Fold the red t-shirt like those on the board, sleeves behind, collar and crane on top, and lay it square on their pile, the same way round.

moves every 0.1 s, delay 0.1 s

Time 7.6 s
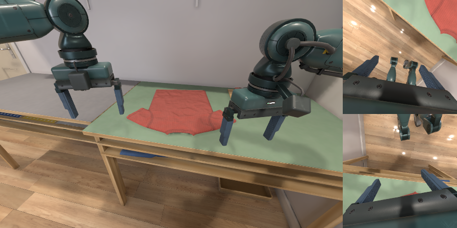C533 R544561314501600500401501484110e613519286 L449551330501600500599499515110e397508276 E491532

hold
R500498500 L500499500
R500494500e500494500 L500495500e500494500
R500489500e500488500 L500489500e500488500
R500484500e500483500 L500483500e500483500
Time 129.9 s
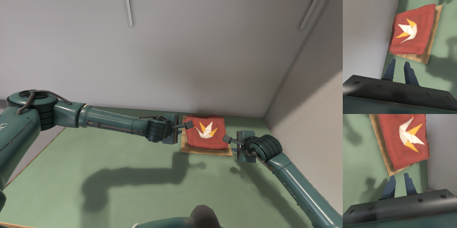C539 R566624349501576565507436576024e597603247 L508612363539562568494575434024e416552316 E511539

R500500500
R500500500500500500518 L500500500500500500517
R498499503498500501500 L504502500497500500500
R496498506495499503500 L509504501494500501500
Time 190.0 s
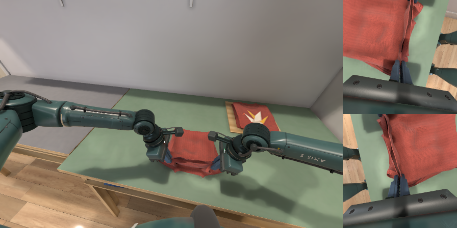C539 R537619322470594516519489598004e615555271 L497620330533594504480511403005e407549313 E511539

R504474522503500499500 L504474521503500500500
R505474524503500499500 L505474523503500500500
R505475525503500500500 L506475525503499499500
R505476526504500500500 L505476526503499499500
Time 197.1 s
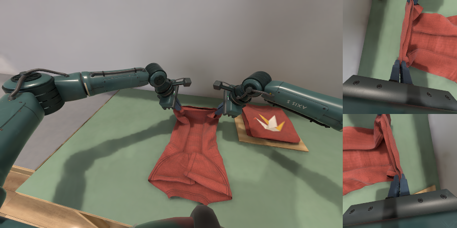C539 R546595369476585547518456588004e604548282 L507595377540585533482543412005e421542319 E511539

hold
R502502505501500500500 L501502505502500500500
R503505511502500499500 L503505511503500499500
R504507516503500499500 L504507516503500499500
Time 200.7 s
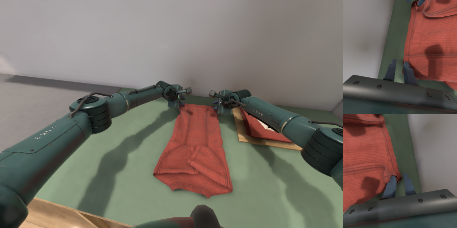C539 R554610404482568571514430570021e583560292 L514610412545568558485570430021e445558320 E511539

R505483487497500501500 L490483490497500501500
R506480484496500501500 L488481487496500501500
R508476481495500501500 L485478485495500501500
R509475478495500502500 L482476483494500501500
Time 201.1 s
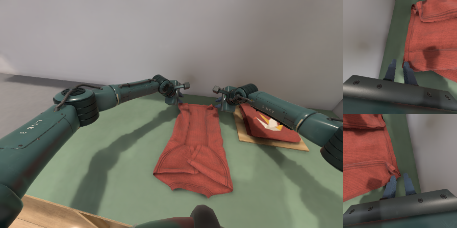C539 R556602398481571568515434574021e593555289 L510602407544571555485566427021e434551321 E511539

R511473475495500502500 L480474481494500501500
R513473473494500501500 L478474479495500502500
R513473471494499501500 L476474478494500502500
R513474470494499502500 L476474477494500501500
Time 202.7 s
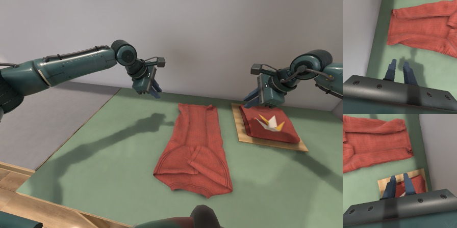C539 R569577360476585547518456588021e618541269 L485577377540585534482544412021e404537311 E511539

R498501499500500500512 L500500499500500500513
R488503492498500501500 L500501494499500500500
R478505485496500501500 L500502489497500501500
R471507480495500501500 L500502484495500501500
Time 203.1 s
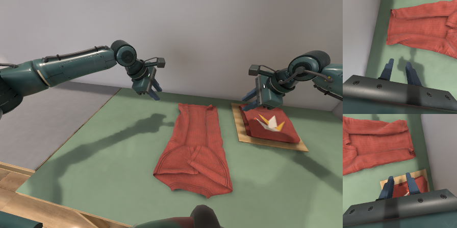C539 R564578357476586544518459589033e617542269 L485577375540586533482542411034e403537311 E511539

R468509477495500502500 L500503481495500501500
R465512475494500502500 L499503479495500501500
R464513475493500502500e494499509 L499504477494500501500
R465514475492500502500 L500504476493500501500e496497497
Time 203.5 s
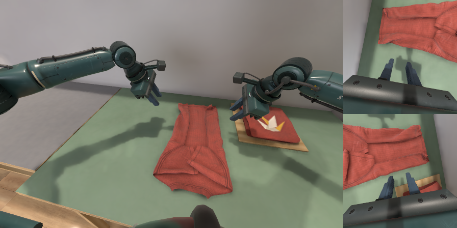C539 R549583346474589537519468593033e616542271 L485579366539589526482534408034e401537310 E511539

R466515476492500502500 L500504474492500501500e495496496
R468516477492500502500 L500504473493500501500
R469517478491500503500 L500504473493500502500
R473518480491500503500 L500504473492501502500
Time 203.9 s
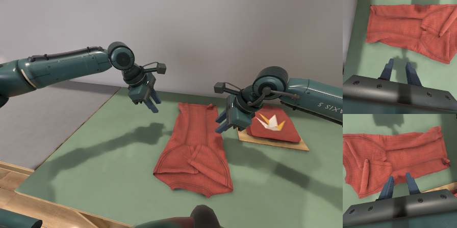C539 R535589336471592525520480596033e611543276 L485579354537592516481524405034e399535308 E511539

R476520482491500502500 L500504474492501501500
R479520484492499502500 L500505473493500501500
R483520487492499502500 L500504474493500501500
R487520490493500502500e494506505 L500504475493500501500
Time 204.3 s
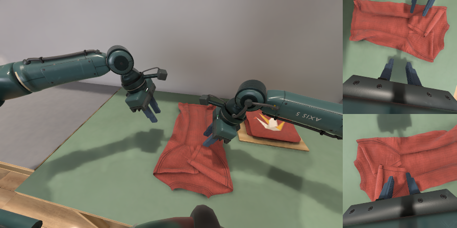C539 R526598329468594513520493598033e607548280 L485581342535593505480513403034e398535307 E511539

R490520492493500502500e493507505 L500503477493500501500
R493518494 L500503478494500501500
R495517496499500501500 L500503480495500501500
R497515498 L500503483495500501500
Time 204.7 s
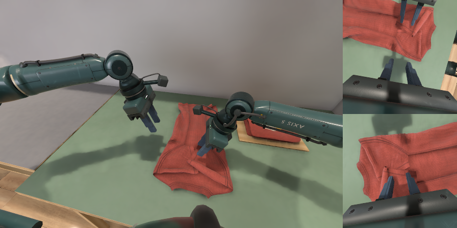C539 R522606326466594507520500598033e605551281 L485583333534594497480504402034e396536306 E511539

R499512499 L500502486496500501500
R500507500 L500501492
L500500497499501500500
R500500500
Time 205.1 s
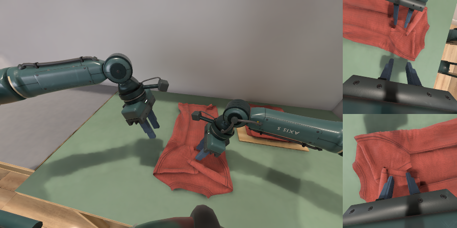C539 R522610326466594507520500598033e605553281 L485583329533594493480500402034e396536306 E511539

hold
hold
R499501498
R498503495499500500500
R498504494
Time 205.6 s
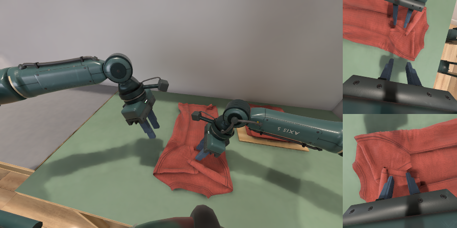C539 R522610325466594507520500598033e605553281 L485583329533594493480500402034e396536306 E511539

R498505495
R499506497
R500505498500500499500
R500503499
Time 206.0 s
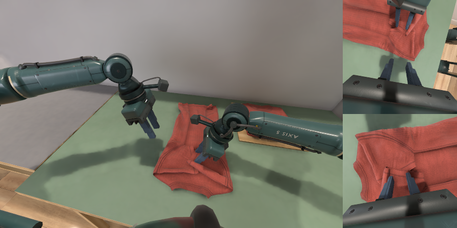C539 R521612323466594507520500598033e605554281 L485583329533594493480500402034e396536306 E511539

hold
hold
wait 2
R500500500500500500490
R500500500500500500490
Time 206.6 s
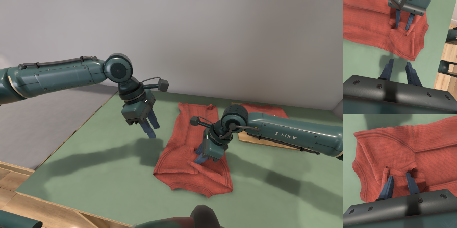C539 R521613323467594507520500598032e604555281 L485583329533594493480500402034e396536306 E511539

R501500500500500500490
R501500500500500500497
hold
hold
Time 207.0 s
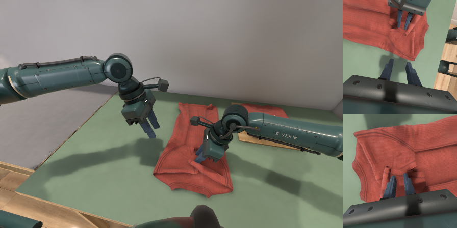C539 R521613323467594507520500598020e605555281 L485583329533594493480500402034e396536306 E511539

hold
hold
hold
hold
R501500500500500500490
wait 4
R501500499
hold
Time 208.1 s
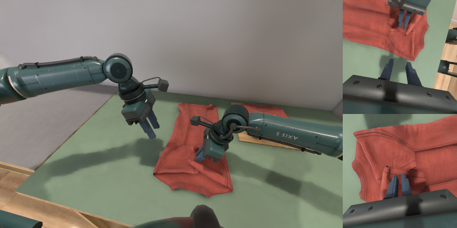C539 R522613323467594507520500598010e605554281 L485583329533594493480500402034e396536306 E511539

hold
hold
R500500500500500500495
R500500500500500500495
hold
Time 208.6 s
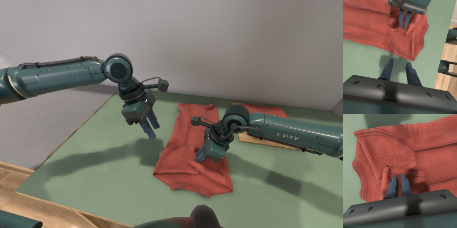C539 R522613323467594507520500598002e605554281 L485583329533594493480500402034e396536306 E511539

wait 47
R501500500
hold
hold
hold
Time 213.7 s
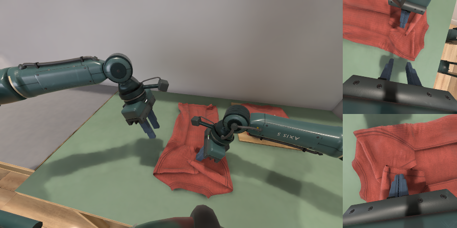C539 R522613323467594507520500598000e605554280 L485583329533594493480500402034e396536306 E511539

R504495499
R508489498
R510486498
R509486498
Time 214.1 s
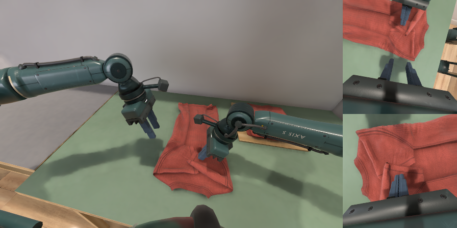C539 R525609322467594507520500598000e608553279 L485583329533594493480500402034e396536306 E511539

R509487499
R509488499
R505492499
hold
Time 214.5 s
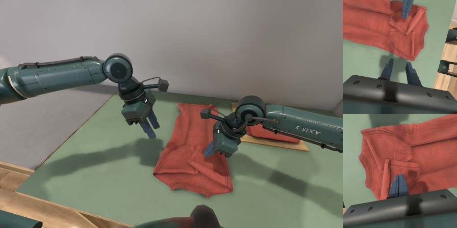C539 R528604322467594507520500598000e610550277 L485583329533594493480500402034e396536306 E511539

hold
hold
R495503501500500500534
R490506502
R487509502
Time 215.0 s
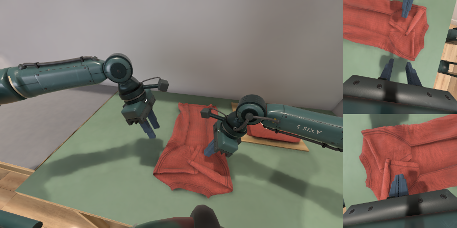C539 R527605322467594507520500598004e609551278 L485583329533594493480500402034e396536306 E511539

R487510502
R490510502
R493510501
R495509501
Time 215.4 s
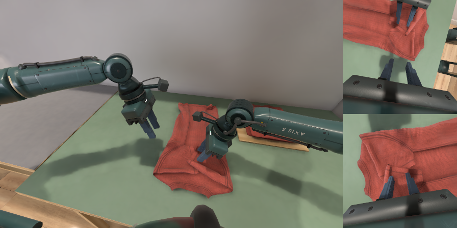C539 R522609323467594507520500598034e605553281 L485583329533594493480500402034e396536306 E511539

R497507501
R499504500
hold
hold
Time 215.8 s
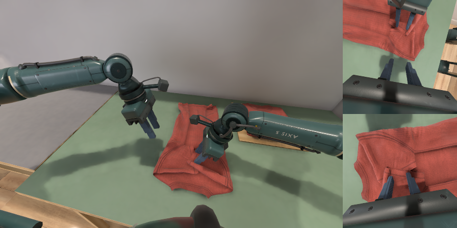C539 R521611323467594507520500598034e604554281 L485583329533594493480500402034e396536306 E511539

hold
R500502500
R500504500
R500505500
R500504500
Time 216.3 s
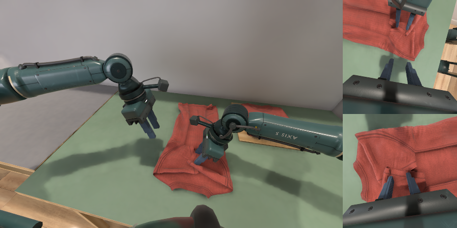C539 R521613323467594507520500598034e604555281 L485583329533594493480500402034e396536306 E511539

R500503500
hold
hold
R501501500500500500490
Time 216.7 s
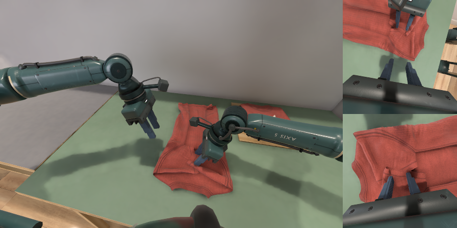C539 R521613323467594507520500598034e604555281 L485583329533594493480500402034e396536306 E511539

R501501500500500500490
R501501500500500500490
hold
hold
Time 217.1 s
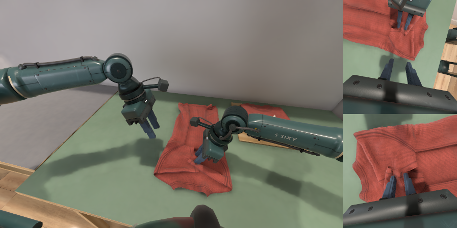C539 R521613323466594507520500598021e605555281 L485583329533594493480500402034e396536306 E511539

hold
R501501500
hold
hold
R501501500500500500490
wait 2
R500500500500500500497
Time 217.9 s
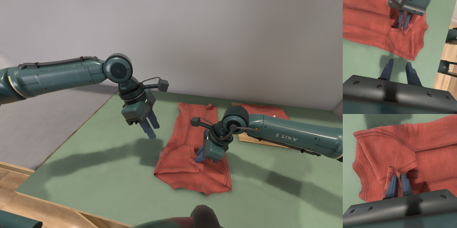C539 R521613323466594507520500598012e605555281 L485583329533594493480500402034e396536306 E511539

hold
R500500500500500500503
hold
hold
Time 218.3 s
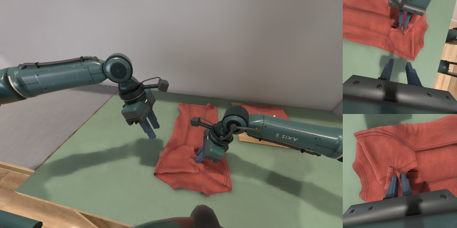C539 R521613323466594507520500598011e605555280 L485583329533594493480500402034e396536306 E511539

R501501500
hold
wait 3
R500500500500500500494
R501500500500500500494
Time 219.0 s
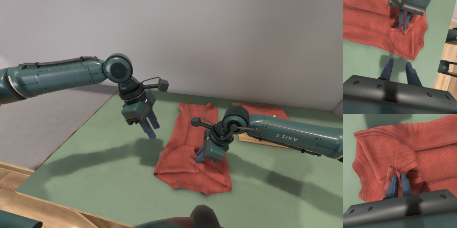C539 R522613323466594507520500598007e605555280 L485583329533594493480500402034e396536306 E511539

hold
hold
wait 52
R504495499
R508489498
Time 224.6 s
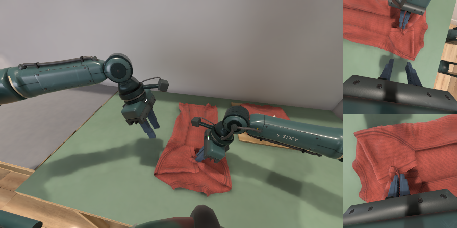C539 R522613323466594507520500598004e606555280 L485583329533594493480500402034e396536306 E511539

R510487498
R510487498
R509487498
R509487498
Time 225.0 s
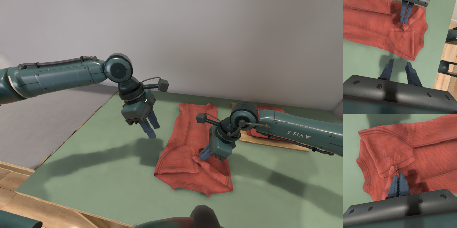C539 R526608322466594507520500598004e609552277 L485583329533594493480500402034e396536306 E511539

R505492499
hold
R500500500
hold
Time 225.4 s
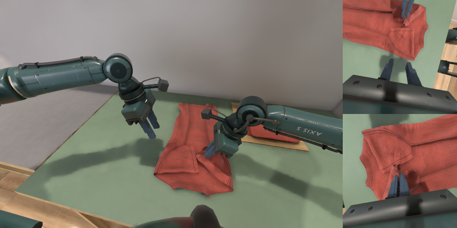C539 R528605321466594507520500598004e610551276 L485583329533594493480500402034e396536306 E511539

hold
hold
R503496500 L509503497e505498504
R507492499 L518507494e513497509
R510490498 L524509491
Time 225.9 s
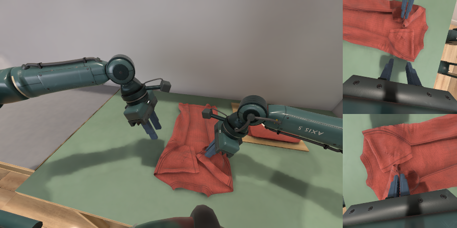C539 R530603321466594507520500598004e611550275 L489585328533594493480500402034e399536308 E511539

R512489498 L526511491
R514487498 L527513490
R515488497e511490489 L527515490500499499500
R517489496 L526516490
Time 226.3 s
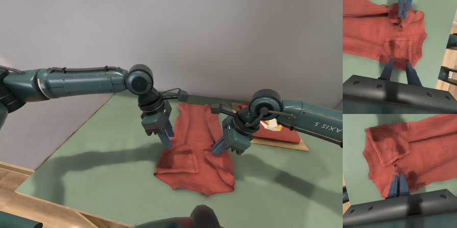C539 R535598320466594507520500598004e615547271 L501590323533594493480500402034e408537314 E511539

R518490497 L525517491e522504510
R519491497 L524518493
R520492496 L521518494
R520493496500499499500 L518519494
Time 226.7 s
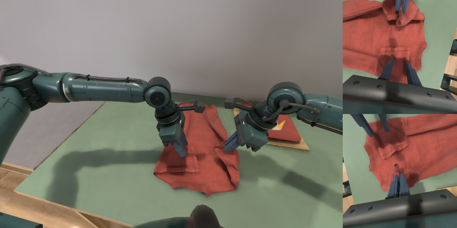C539 R544593319466594507520500598004e620544265 L511597320534594493480500402034e418539318 E511539

R519495496 L515520495
R519497497 L512519496
R518498497 L509517497
R516499497 L507515498
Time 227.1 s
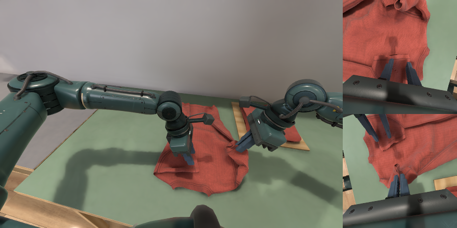C539 R552591317467594506519500598004e623544260 L517606318534594493480500402034e424544320 E511539

R513500497 L505513499
R507500498 L503508499
hold
hold
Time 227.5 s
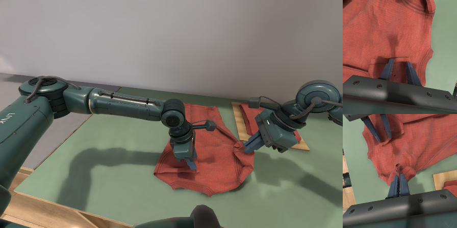C539 R556591316467594506519500598004e625544257 L519609318534594494480500402034e425546320 E511539

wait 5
L500502500
L500505500
L500507500
L500506500
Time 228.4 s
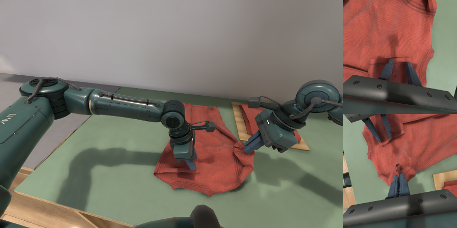C539 R556591316467594506519500598004e625544257 L519611318534594494480500402034e425547320 E511539

L500504500
hold
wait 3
L500501500
hold
